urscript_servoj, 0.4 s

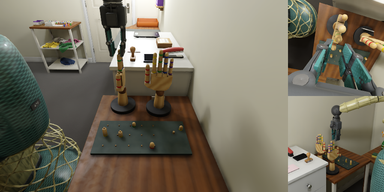R joints 162 10 43 104 -21 -70 139, 580 44 312, 1 0 -100, 100 -4 1, 27. Torso joints 421. Base. Camera 674 -525 506, 2 81 -58, 100 -1 2
servoj([2.8332, 0.1713, 0.7422, 1.8150, -0.3606, -1.2202, 2.4310])
rq_move(194)
set_torso([0.421])
set_base([0.000, 0.000, 0.0000])

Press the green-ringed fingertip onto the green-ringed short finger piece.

servoj([2.7984, 0.2413, 0.6637, 1.8610, -0.4361, -1.1735, 2.3794])
set_torso([0.422])
set_base([0.000, 0.000, 0.0001])
